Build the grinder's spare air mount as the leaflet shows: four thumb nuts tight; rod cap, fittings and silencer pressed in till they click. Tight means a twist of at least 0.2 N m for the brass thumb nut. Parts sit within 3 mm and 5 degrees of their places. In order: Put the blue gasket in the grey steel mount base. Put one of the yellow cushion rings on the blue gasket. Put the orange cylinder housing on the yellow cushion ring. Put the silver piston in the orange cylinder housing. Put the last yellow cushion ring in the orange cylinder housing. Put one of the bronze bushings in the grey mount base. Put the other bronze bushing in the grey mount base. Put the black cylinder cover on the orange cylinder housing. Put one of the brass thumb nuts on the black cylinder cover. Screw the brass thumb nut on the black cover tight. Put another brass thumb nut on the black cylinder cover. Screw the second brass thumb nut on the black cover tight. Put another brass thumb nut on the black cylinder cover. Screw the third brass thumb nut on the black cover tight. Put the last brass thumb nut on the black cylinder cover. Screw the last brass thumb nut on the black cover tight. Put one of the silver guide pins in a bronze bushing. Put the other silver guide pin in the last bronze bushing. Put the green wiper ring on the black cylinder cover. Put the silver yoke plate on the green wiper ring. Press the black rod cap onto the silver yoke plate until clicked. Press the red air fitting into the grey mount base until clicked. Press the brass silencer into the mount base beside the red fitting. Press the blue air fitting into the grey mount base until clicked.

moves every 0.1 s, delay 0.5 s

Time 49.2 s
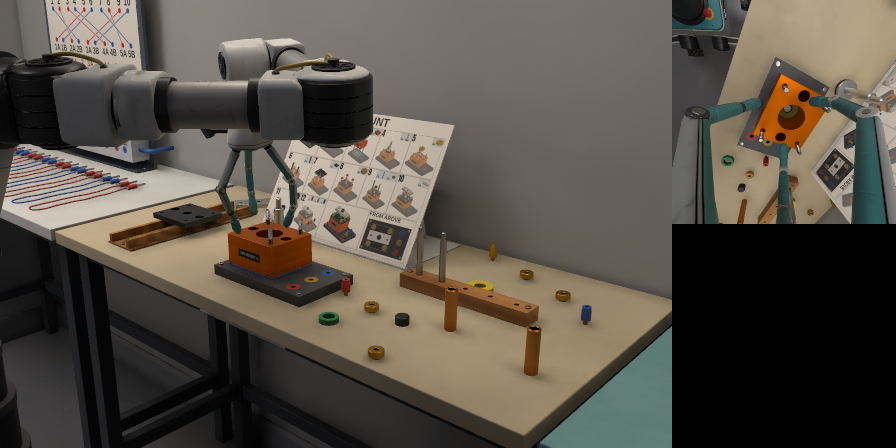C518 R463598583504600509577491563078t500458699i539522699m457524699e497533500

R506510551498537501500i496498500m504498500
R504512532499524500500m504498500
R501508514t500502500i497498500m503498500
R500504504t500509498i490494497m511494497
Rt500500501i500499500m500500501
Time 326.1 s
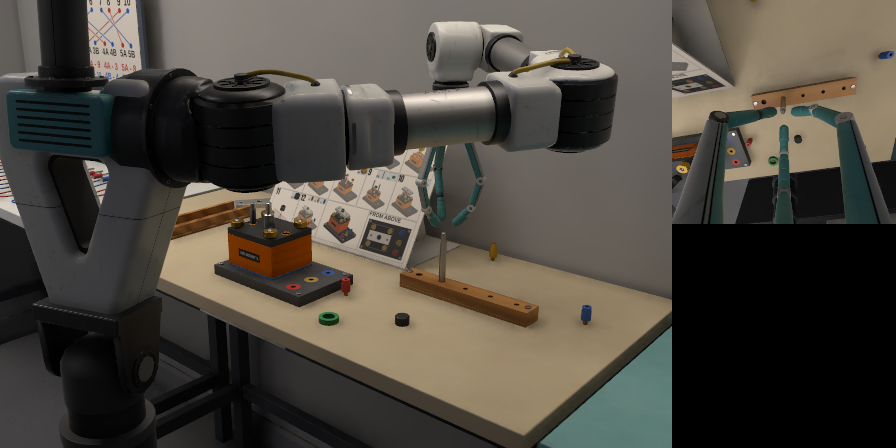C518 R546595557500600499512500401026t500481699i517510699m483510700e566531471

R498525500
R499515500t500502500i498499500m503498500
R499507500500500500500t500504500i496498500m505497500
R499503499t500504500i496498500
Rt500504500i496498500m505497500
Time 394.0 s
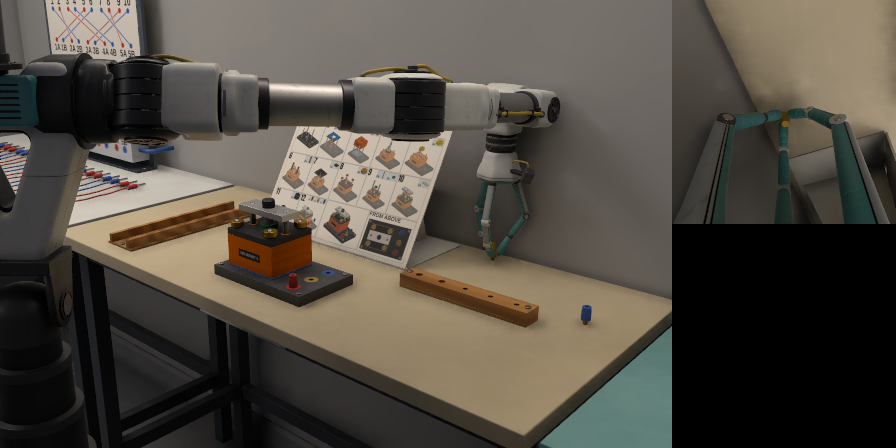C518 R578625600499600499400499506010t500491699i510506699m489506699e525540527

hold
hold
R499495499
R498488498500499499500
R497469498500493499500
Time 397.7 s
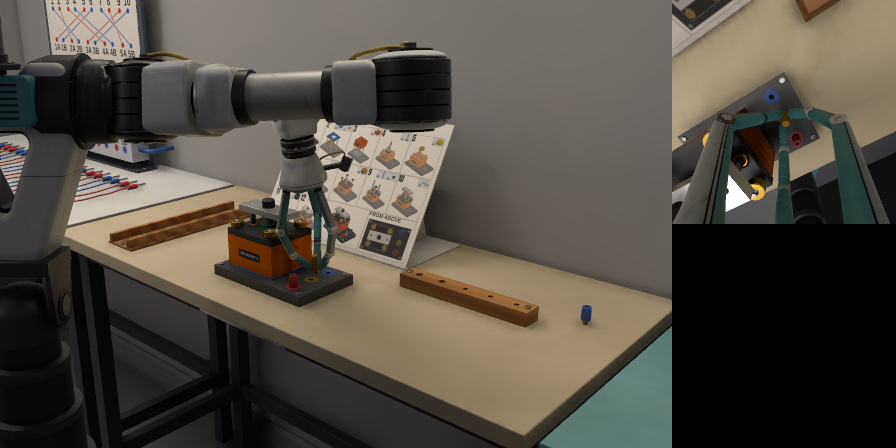C518 R489618565512599503478505403010t500491698i511506699m490506699e521529486

R499499500
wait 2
R498499500497500503500
R496498500495500507500
R496498501493500510500
R496499501492501511500
R496499500t500514495i474488488m526489488
R497499500497500505500
hold
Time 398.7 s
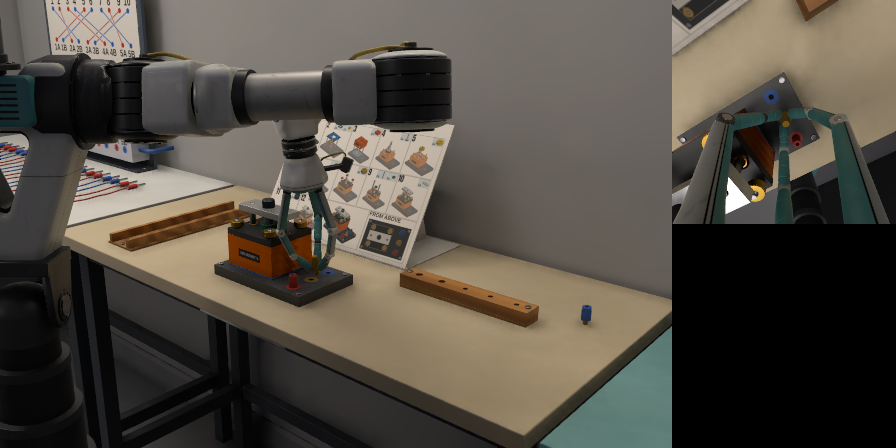C518 R489618565509600500477503403010t500491698i511506699m490506699e521529487

hold
hold
hold
R498502499
R498505499499500499500
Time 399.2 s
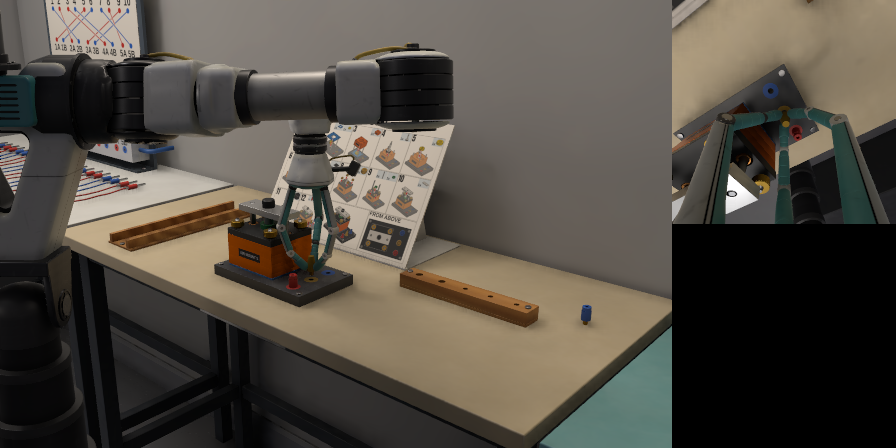C518 R487618565499600493477493403010t500491698i510506699m490506699e522529489

R498508499
R498509499
hold
R499503498
hold
hold
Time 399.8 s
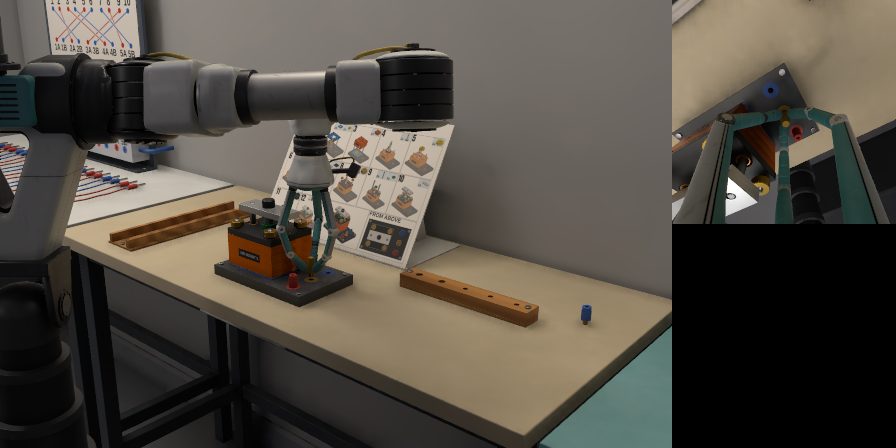C518 R487619565499600493478493403010t500491698i510506699m490506699e522530490

hold
R499502499
R499504499
R499507500
R498508500
R498510499
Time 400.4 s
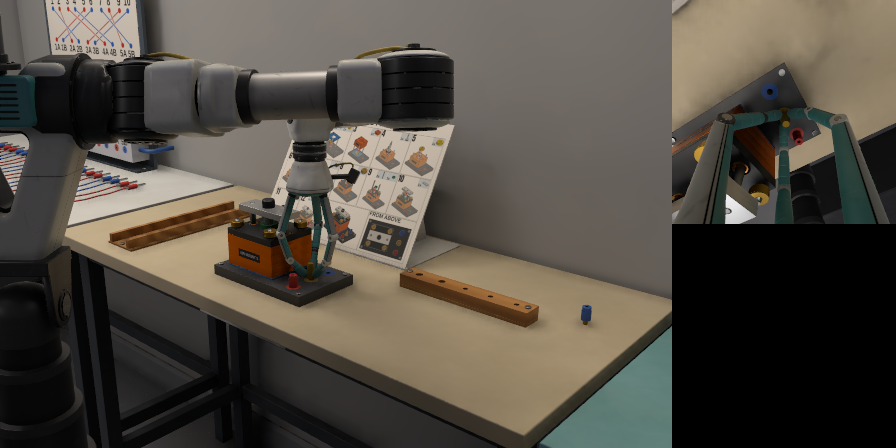C518 R487621565500600493477493403010t500491698i510506699m490506699e522530491

R499511499
R499511499t500516494i475485489m523486490
R499511499
R499511499
R499510499
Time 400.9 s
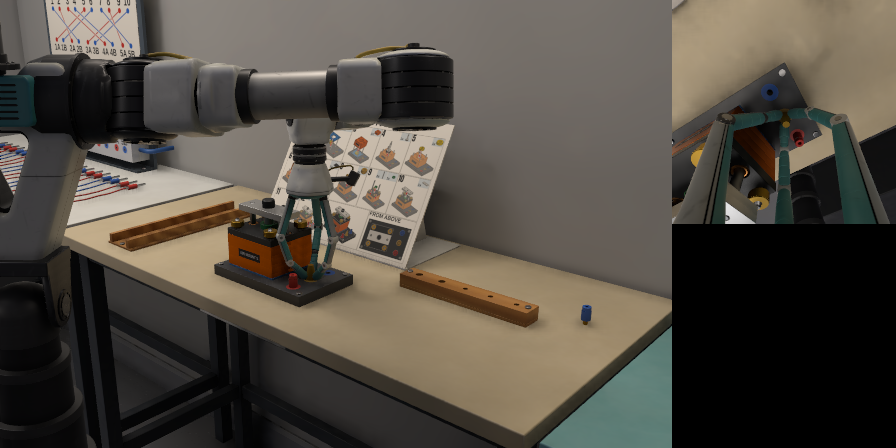C518 R487623565500600493477493403010t500491698i511507699m490506698e522529491

R499502499e500503495
R499494499
R499493499
hold
hold
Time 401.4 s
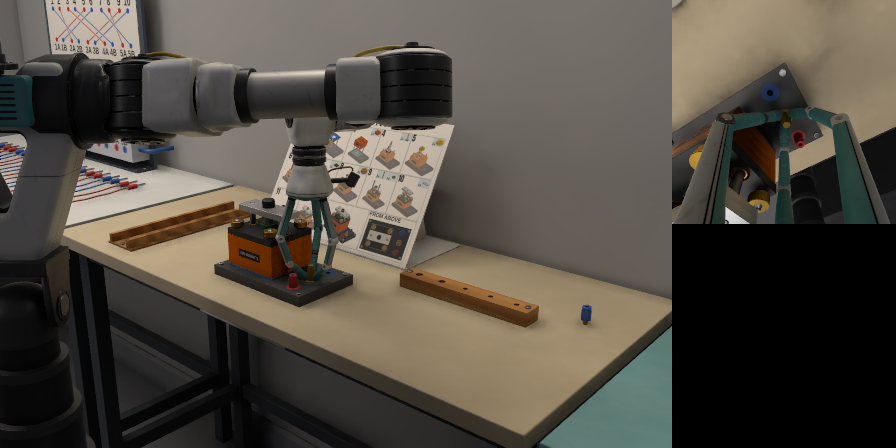C518 R487623565500600493477493403009t500491697i511507699m490506698e522529491

hold
hold
R498497499
R498498499t500513495i482490492m519490492
Rt500504499i494496498m506497498
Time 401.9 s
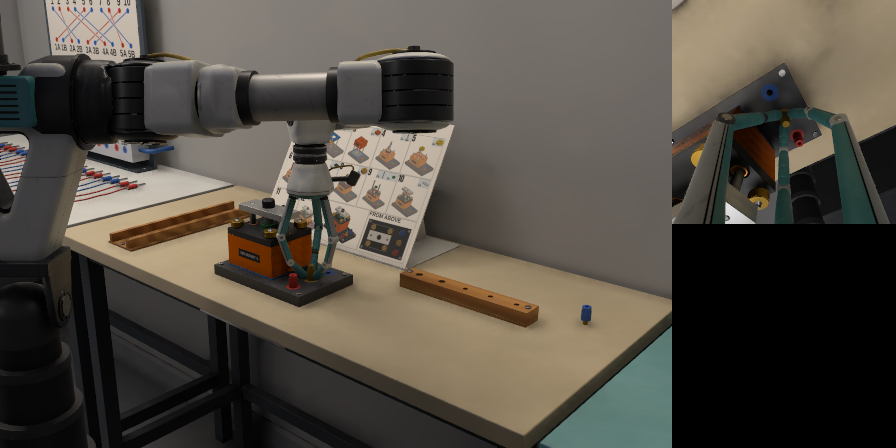C518 R487622565499600492477492403010t500491698i511506699m489506699e522530491

Rt500499500i500501500m499500500
Rt500499500i501501500m499501500
Rt500499500i501501500m498501500
Rt500498500i501501500m498501500
R499499499t500495500i504502499m496502500
Rt500494500
Rt500496501m498502500
Rt500498501m499501500
R500496499
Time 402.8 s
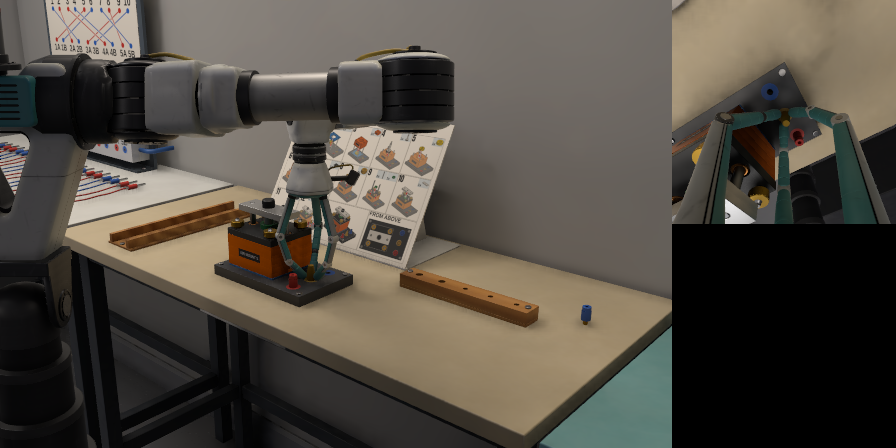C518 R487622565500600493477493403015t500488699i513507700m487507699e522530491

R507480497501500500500t500499500
R516464493t500497500i501501500m498501500
R534464486e487493461
R550475481501500500500e484493456
R562487477e482494456
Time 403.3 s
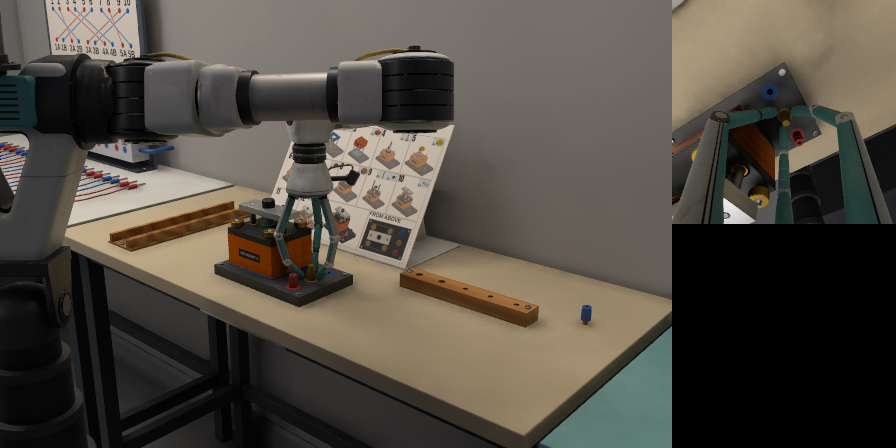C518 R487622565500600492477493403025t500481700i517509699m483510699e522530491

R567493475501501500500e482494460
R569495474e483495465
R569496474501500499500e485496471
R569496474501500499500e488499478
R569496474501500499500e491500484
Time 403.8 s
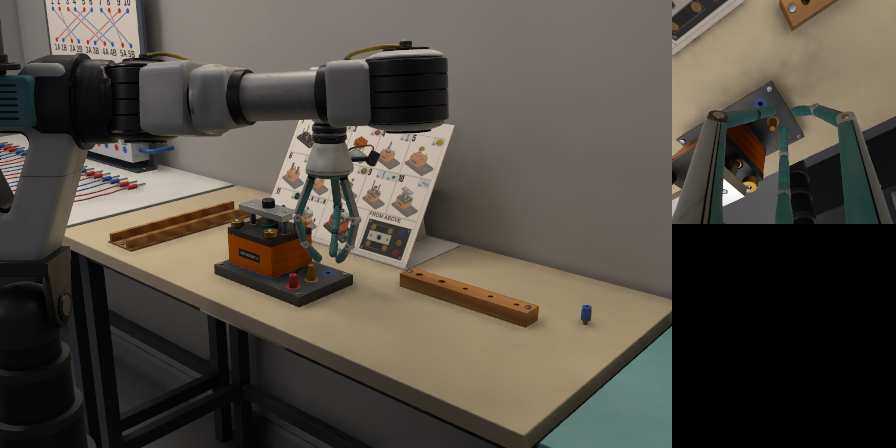C518 R501612560499600494477494403030t500479700i518510699m482511700e518528477

R570496474502500499500e494501490
R570496474e497501495
R570496474e500501500
R569496474e503504504
R569496474501500499500e506505509
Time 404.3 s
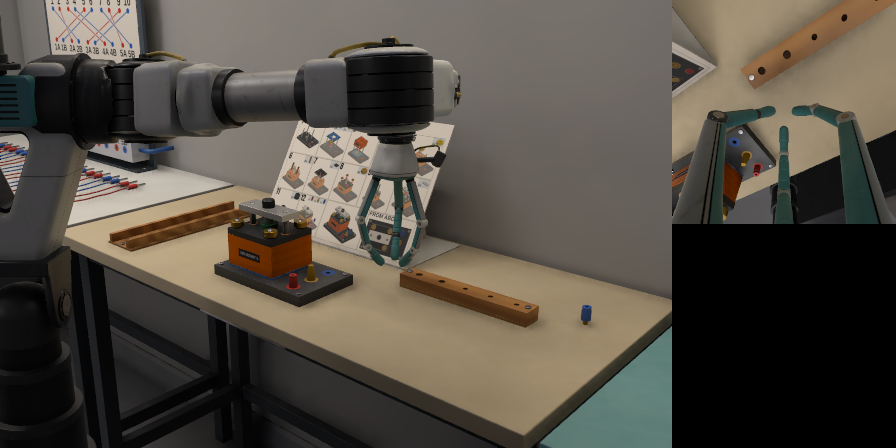C518 R528611550499600495477495403030t500479700i518510699m482511700e512526466

R569496475e508505513
R569496474501500498500e511506518
R569496475501500498500e513506523
R569496475e514507527
R568498475501500498500e517509533
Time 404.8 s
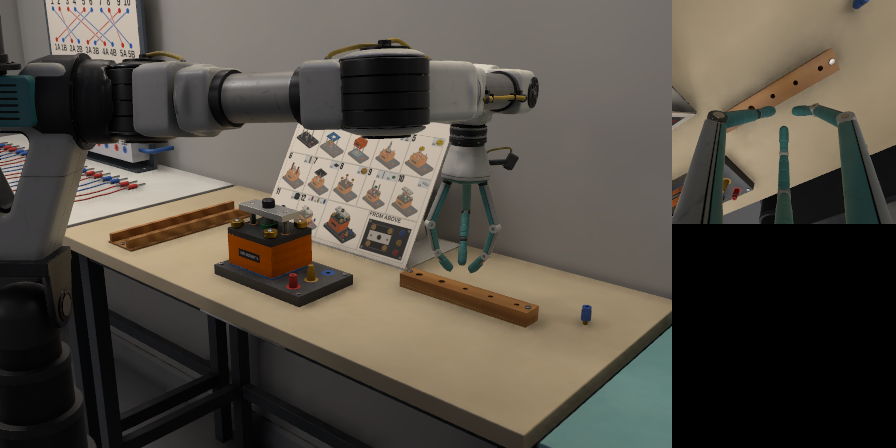C518 R557610540499600497477497403030t500479700i518510699m482511700e511527465

R564506476e518512538
R556514479501500499500e518516541
R538516486
R520513493
R507507497500500498500
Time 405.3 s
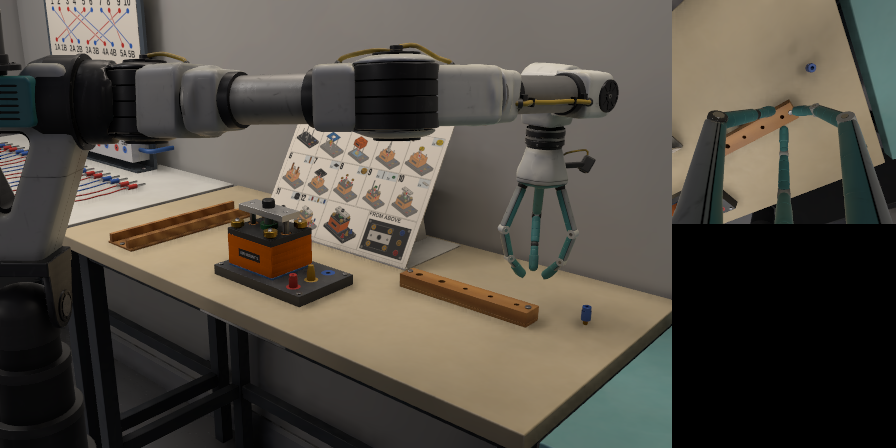C518 R585609530499600499477498403030t500479700i518510699m482511700e516529473

hold
hold
hold
hold
hold
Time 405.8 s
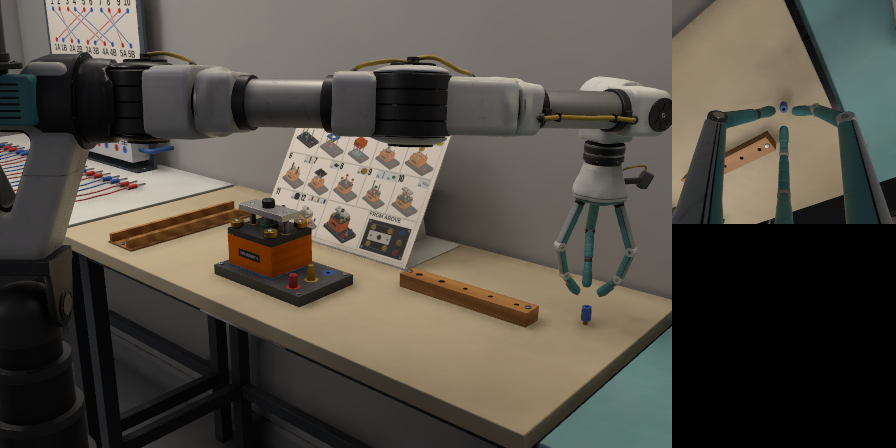C518 R600614525499600500477499403030t500479700i518510699m482511700e520533483

R497498500
hold
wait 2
R497507501
R497516501
R497523502
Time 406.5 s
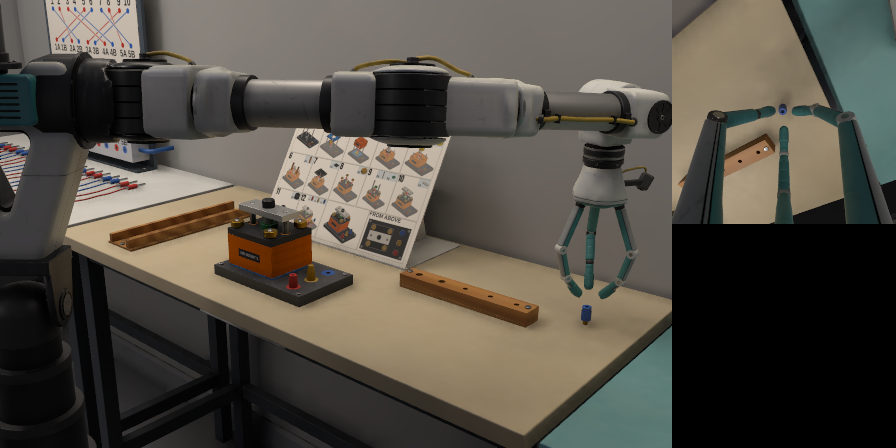C518 R600614525500600500477500403030t500479700i518510699m482511700e520533482

R497525502
R497519501
R498512500t500503500i498499500m502499500
R498506499t500505500i496498500m504498500
Rt500505500m504498500
Rt500505500i496498500m504498500
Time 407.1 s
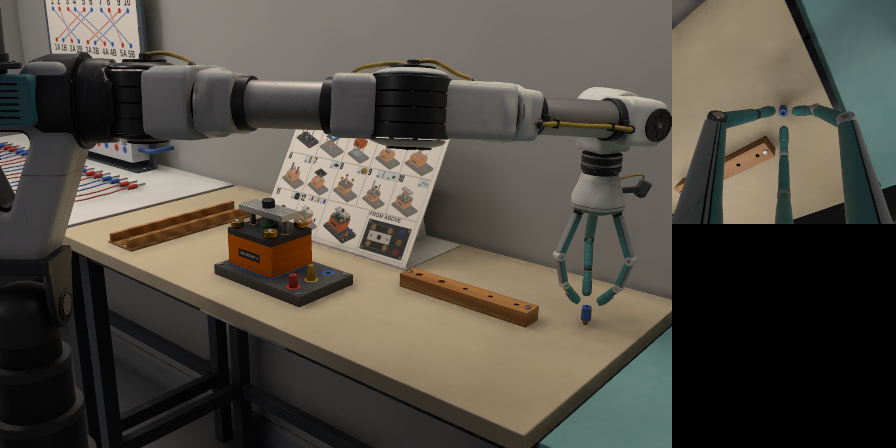C518 R600619525500600500477500403030t500479700i518510699m482511700e520535483

Rt500505500i496498500m504497500
Rt500505500i496498500m504497500
Rt500505500i496498500m504497500
Rt500502499i499499499m502499499
Rt500508497i490494496m511494496
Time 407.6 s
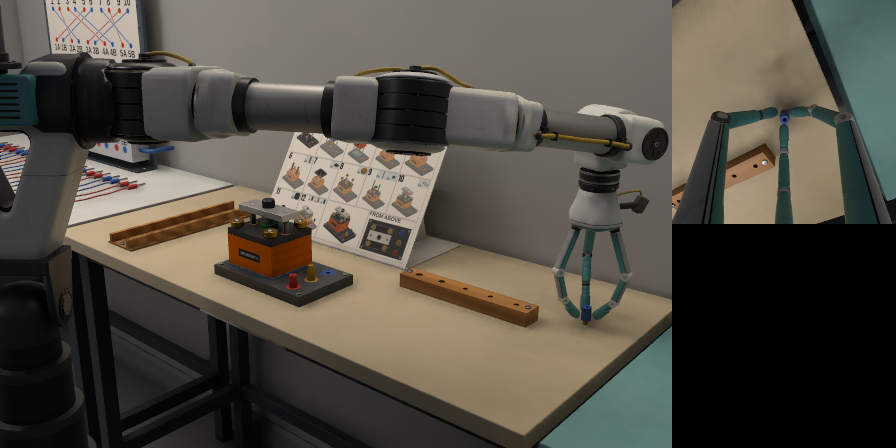C518 R600624526500600500477500403021t500484700i514508699m485509699e520536483

Rt500515494i481489492m519489491
R498499500t500519492i476486489m524486488
R498498500
R498495500t500517493
R495489501
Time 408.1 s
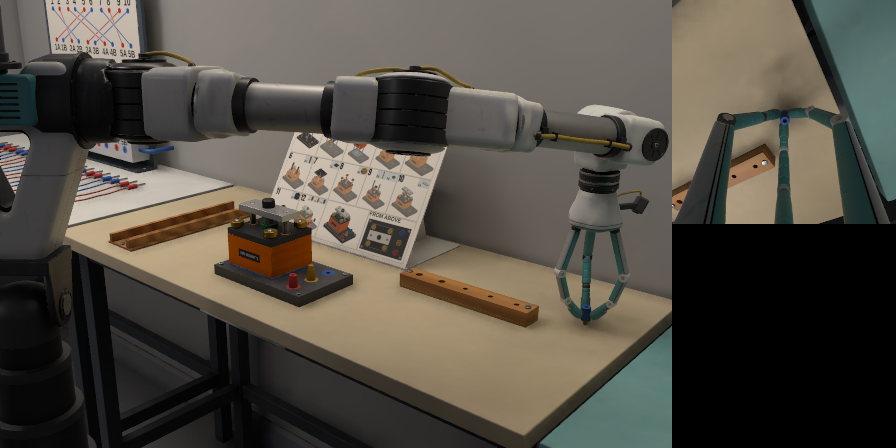C518 R600624526500600500477500403013t500488700i512507699m489507700e520536483

R483477506
R467467513500499501500e494489485
R451466521e490490477
R440472526499498501500
R434481529
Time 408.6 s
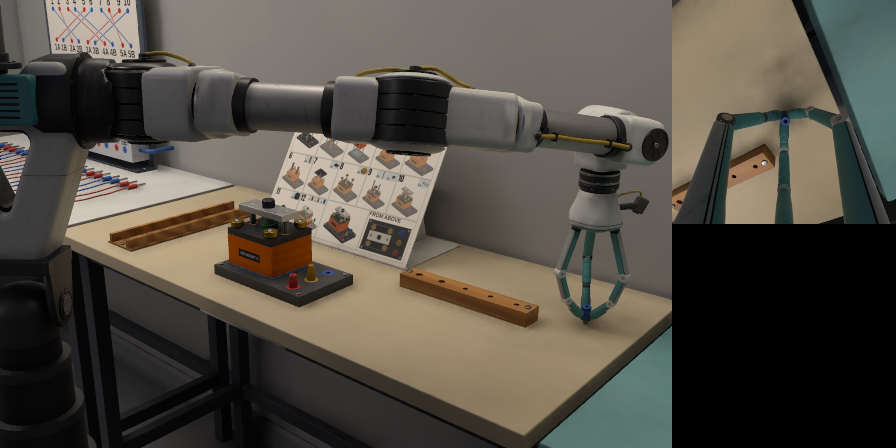C518 R600624526500600500477500403010t500490698i511507699m490506699e520535483

R431488530499498501500
R430493530e493496487
R429495531500498502500e495499491
R429496530e497500495
R429496531e499501498
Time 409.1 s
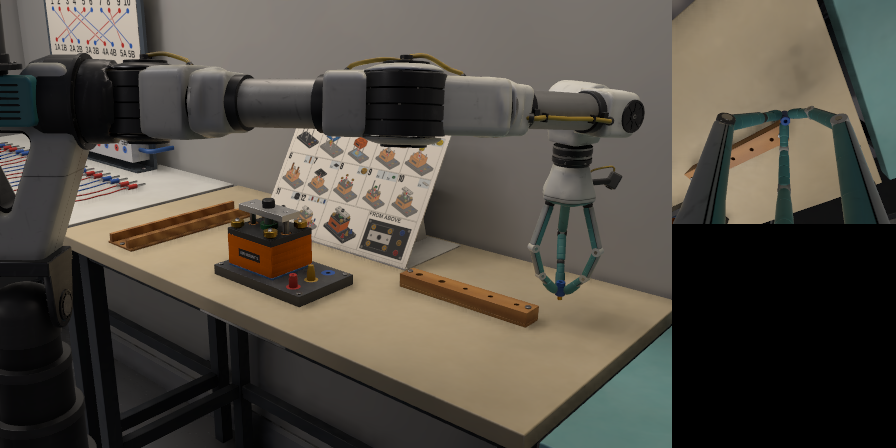C518 R585613532500600499478499402010t500490698i511507699m490506699e516530473

R429497530500499501500
R429497530500498501500
R429497530t500516494i476486488m524487489e506500512
R429497531499498502500e509502516
R429497531e511504521
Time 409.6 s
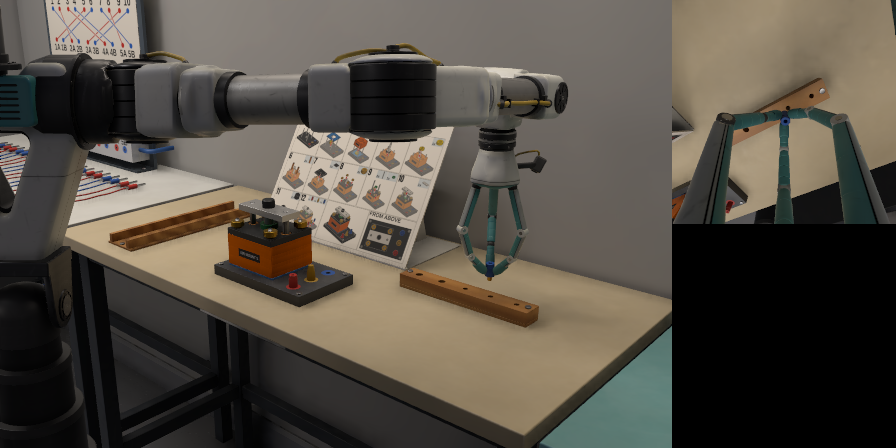C518 R558611545500600499480498402010t500490698i511507699m490506699e513528468

R429498531e513505526
R429500530500499502500e513504529
R430502530500498502500e515507534
R432508529
R437513527500498501500
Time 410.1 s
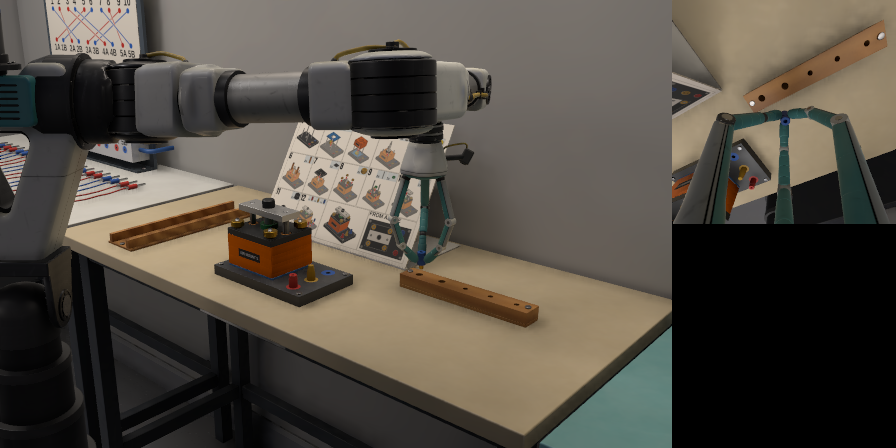C518 R530610557499600498482498402010t500490698i511507699m490506699e515528472

R454515519
R473514510i475487489
R488510503
R496507500
hold
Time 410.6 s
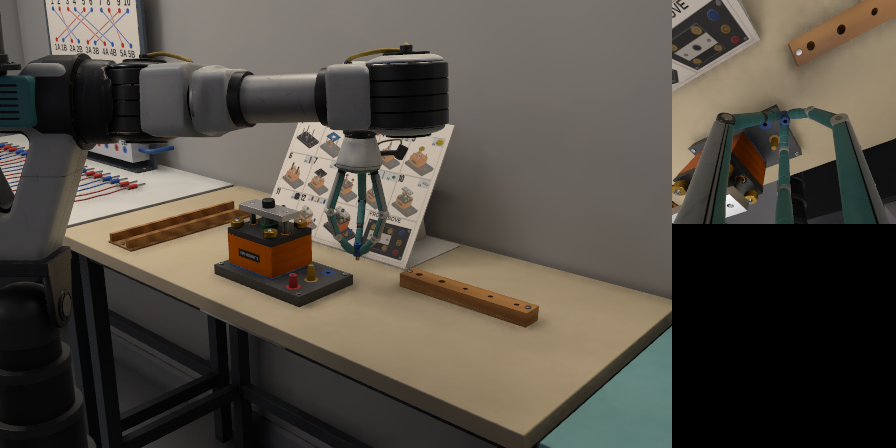C518 R503612569498600497484497401010t500490698i511507699m490506699e521530486

R499502500
hold
hold
R499499499
hold
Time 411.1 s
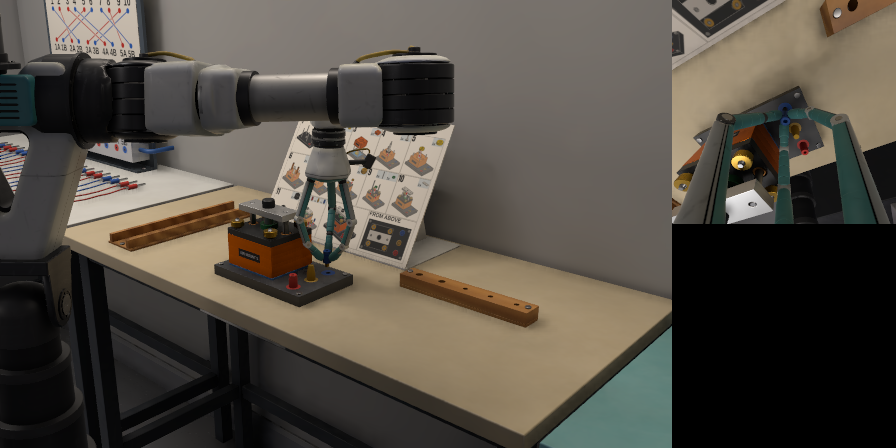C518 R494617573497600497485497401010t500490698i510507699m490506699e522531491

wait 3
R500499498
hold
hold
R499498499
Rt500515495
hold
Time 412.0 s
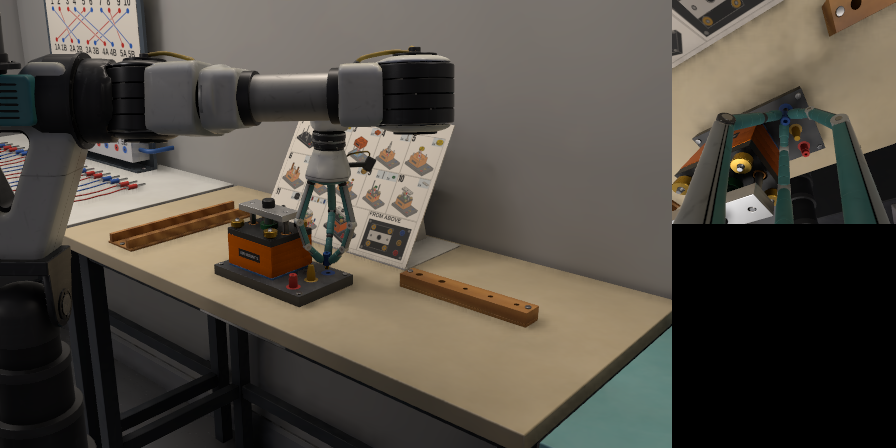C518 R494618573497600497485497401010t500490698i510507699m490506699e522531491

hold
R499502500498500500500
R499505500497500500500
R499508500
R500508500i475487488m525488488
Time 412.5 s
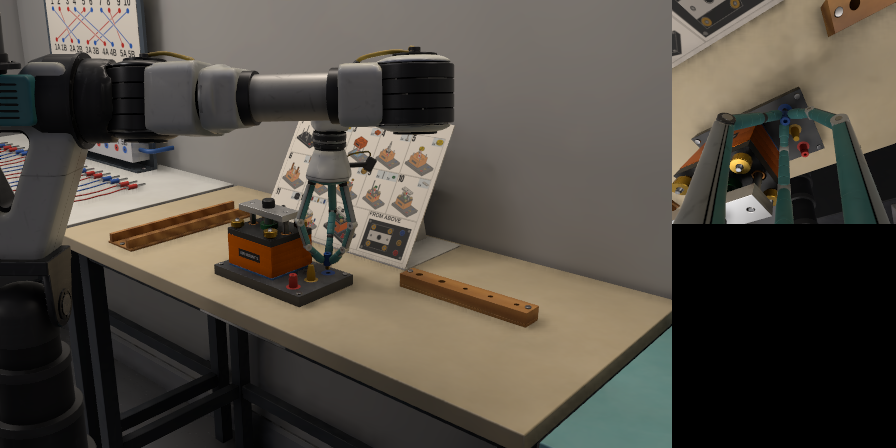C518 R494617573497600497485497401010t500490699i510507699m490506699e522531491

R499506499
hold
hold
hold
hold
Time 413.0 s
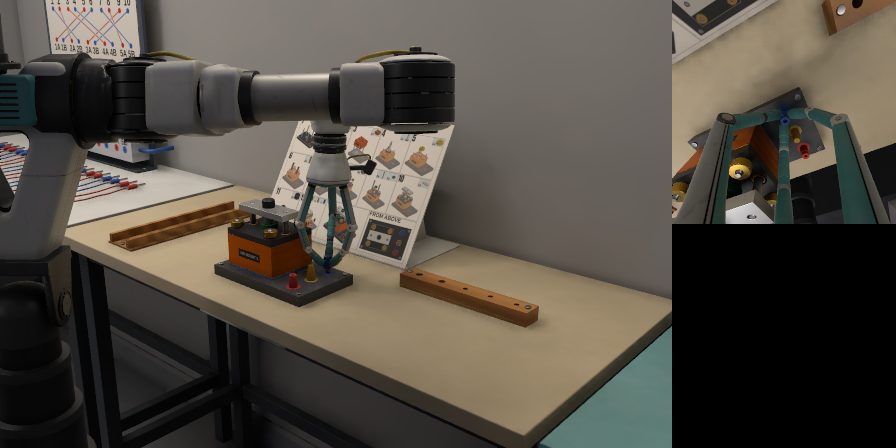C518 R494620573497600495485494401010t500490699i510507699m490506699e523531493

R499502499
R499504499
R499507499
R499508499
R499510499
R499512499
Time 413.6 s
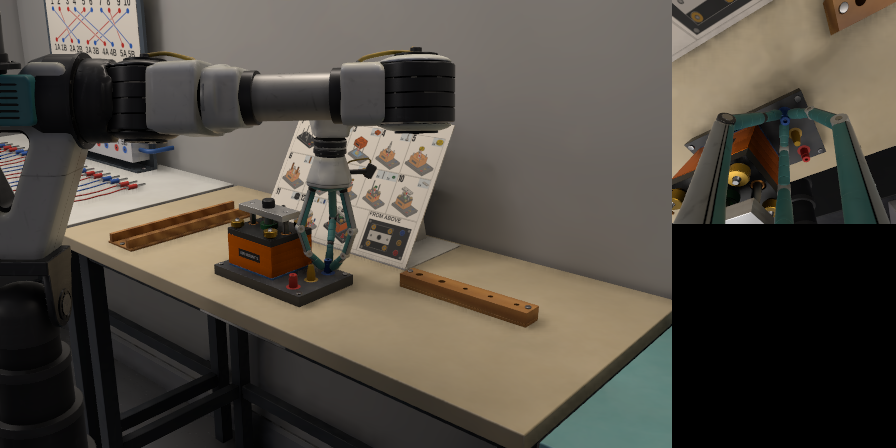C518 R494621573497600495485494401010t500490699i511507699m490506699e523531493

R499512499t500517493i477486490m522486490
R499512499
hold
R499510499
R499502499
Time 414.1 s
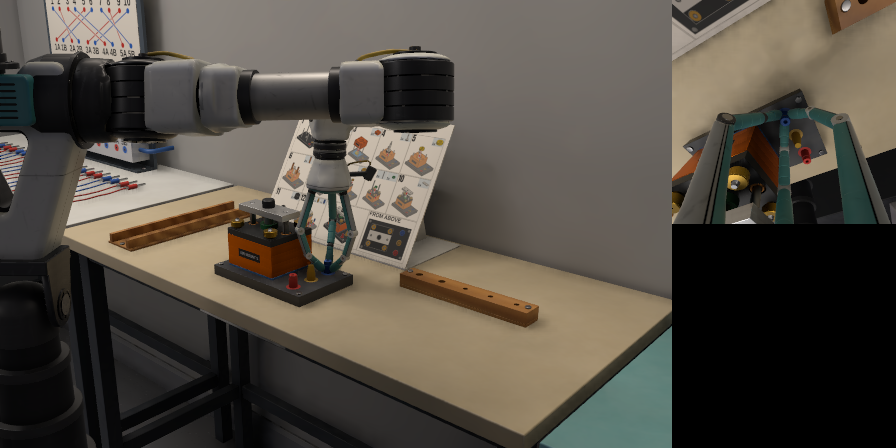C518 R494622573497600495485495401010t500491698i511507698m491506698e523531494

R499495499
R499494499
hold
hold
R498496499500500500500
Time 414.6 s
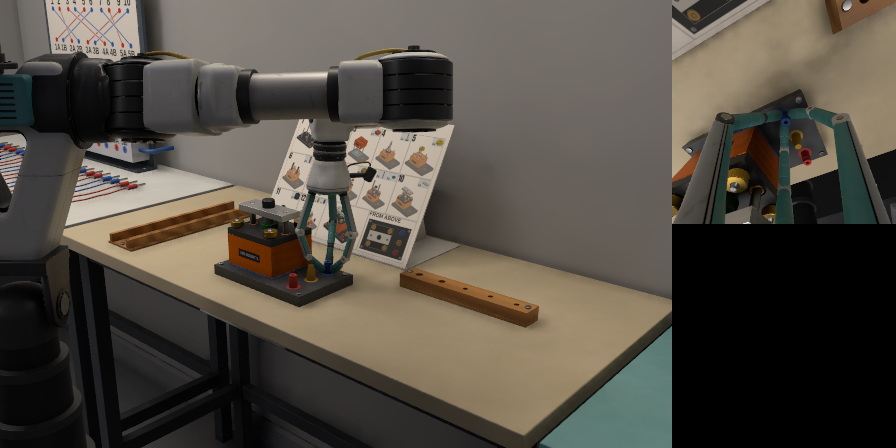C518 R494622573497600495485495401010t500491697i511507698m490506698e523531494

hold
hold
R498497499
R498498499t500513496i483490493m518490493
Rt500504499i494497498m506497498
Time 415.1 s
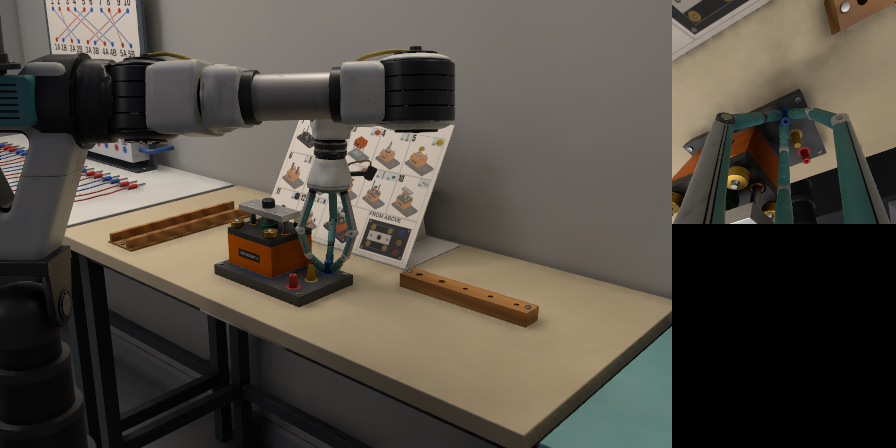C518 R495622573497600494485494401010t500490698i511507698m490506699e523531494

Rt500499500i500501500m499500500
R499499499i501501500m499501500
Rt500499500i501501500m498501500
Rt500498500i501501500m498501500
Rt500497500i502501500m497501500
hold
Rt500497500m498501500
Rt500497500i501501500m498501500
R499495499t500497501i501501500e499503498
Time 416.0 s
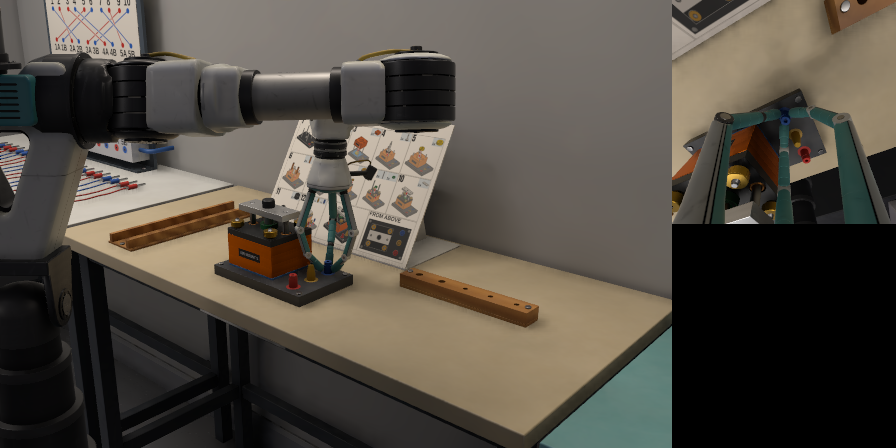C518 R494622573497600495485494401018t500486698i514508699m487508699e523531494

R499476499t500498501i501501500m499501500e499503491
R500454498501500499500
R502436496502500499500t500499500i501500500
R504429492502500499500t500497500i503501500m497501500
R509428488502500499500t500491500i508504500m492504500e494499480
R515432483502500498500t500487500i512507500m488507500e493500477
R523445476502500498500t500487500i512507500m488507500e490501469
R527460471502500498500t500492500e486495462
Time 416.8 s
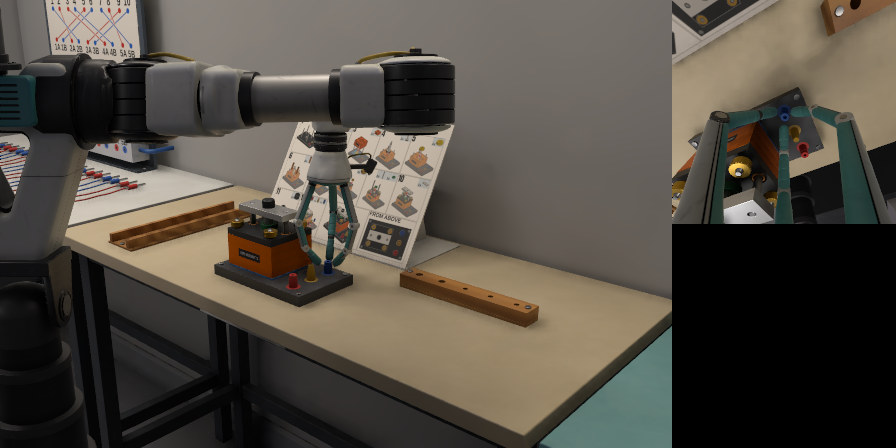C518 R495614573497600495485495401025t500481699i516510699m484510699e522531491

R522476475e487492468
Re492495480
hold
hold
hold
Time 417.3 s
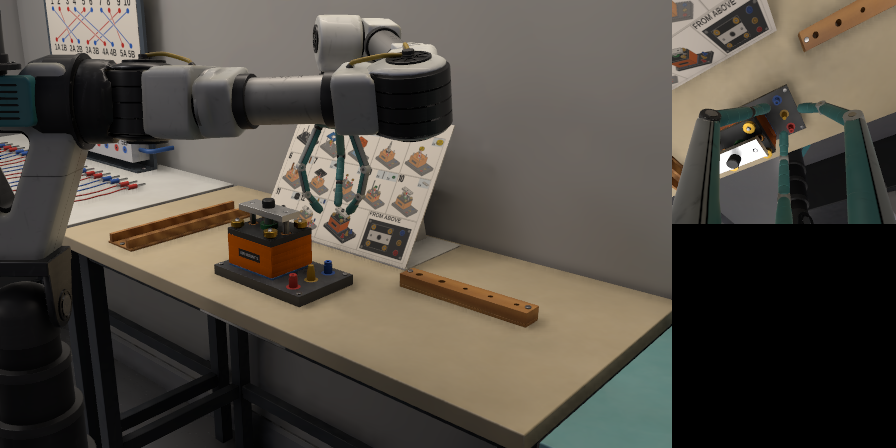C518 R501588567499600499485499401056t500466700i530517699m470517699e519530481

hold
hold
hold
R499499500
R499499501
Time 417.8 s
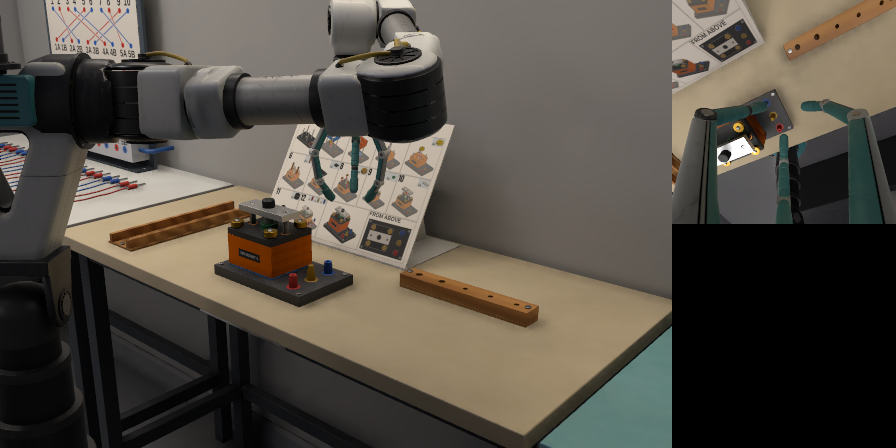C518 R505584562500600500485500401060t500464699i531518699m469518699e517529476

hold
hold
hold
hold
hold
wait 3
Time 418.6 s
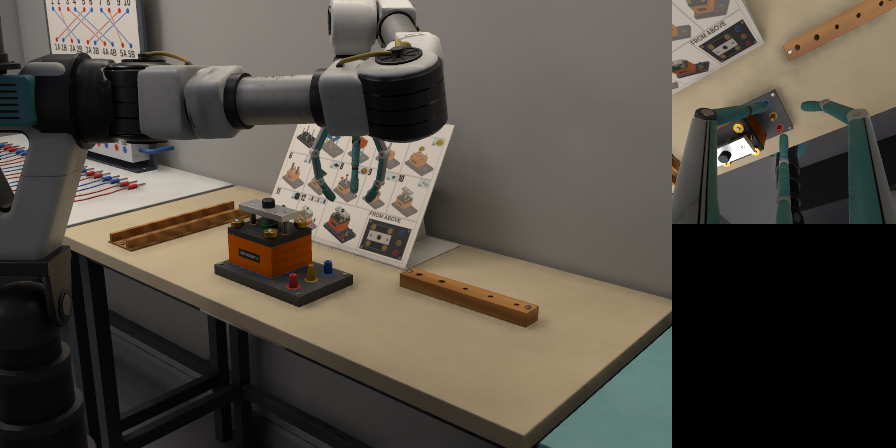C518 R505584563500600499485499401060t500464699i531518699m469518699e517529477

hold
hold
hold
hold
hold
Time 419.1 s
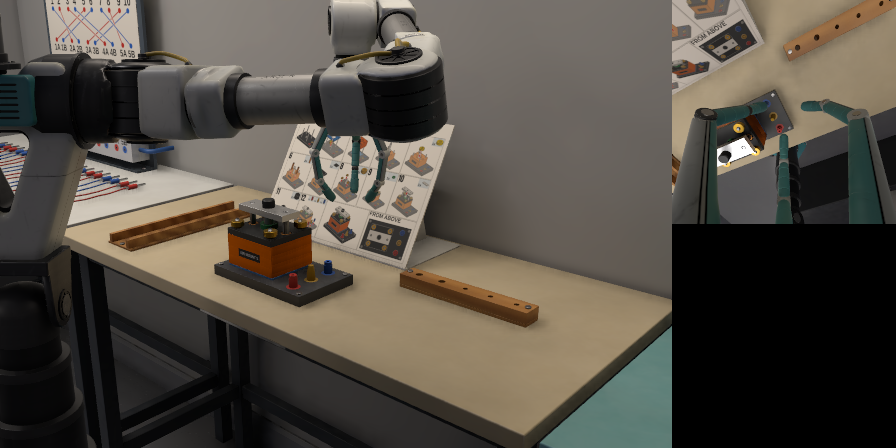C518 R505584563500600499485499401060t500464699i531518699m469518699e517529477

hold
hold
hold
hold
hold
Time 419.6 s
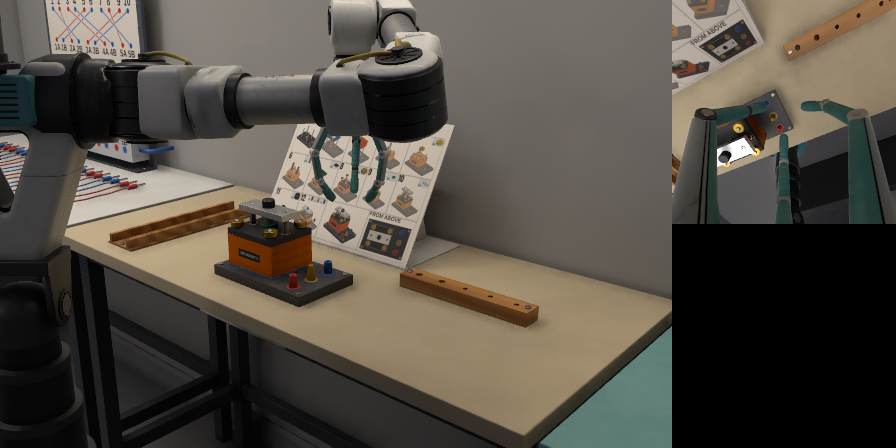C518 R505584563500600499485499401060t500464699i531518699m469518699e517529477

done
